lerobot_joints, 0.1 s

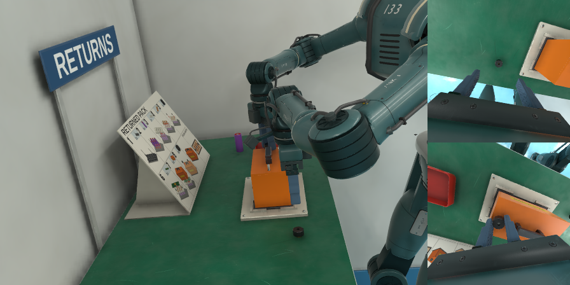R joints 64 43 -76 110 -109 93 32, 413 -162 131, 0 0 -100, -54 84 0, 25. L joints 67 40 -85 120 70 -90 78, 357 120 123, 0 -1 -100, -1 -100 1, 80. Torso joints 458. Base. Camera 365 1053 593, 16 -93 -34, -98 -11 -15
{"right_j1.pos": 64.0, "right_j2.pos": 42.7, "right_j3.pos": -76.0, "right_j4.pos": 110.4, "right_j5.pos": -109.2, "right_j6.pos": 92.6, "right_j7.pos": 32.0, "right_grip.pos": 22, "left_j1.pos": 67.3, "left_j2.pos": 39.9, "left_j3.pos": -85.0, "left_j4.pos": 119.7, "left_j5.pos": 70.5, "left_j6.pos": -89.6, "left_j7.pos": 78.4, "left_grip.pos": 73, "t1.pos": 457.6, "forward.pos": 0.0, "left.pos": 0.0, "turn_left.pos": 0.0}

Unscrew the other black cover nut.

{"right_j1.pos": 66.3, "right_j2.pos": 43.0, "right_j3.pos": -78.8, "right_j4.pos": 110.6, "right_j5.pos": -108.7, "right_j6.pos": 91.2, "right_j7.pos": 2.9, "right_grip.pos": 15, "left_j1.pos": 67.3, "left_j2.pos": 39.9, "left_j3.pos": -85.0, "left_j4.pos": 119.6, "left_j5.pos": 70.5, "left_j6.pos": -89.6, "left_j7.pos": 78.4, "left_grip.pos": 73, "t1.pos": 457.5, "forward.pos": 0.0, "left.pos": 0.0, "turn_left.pos": 0.0}
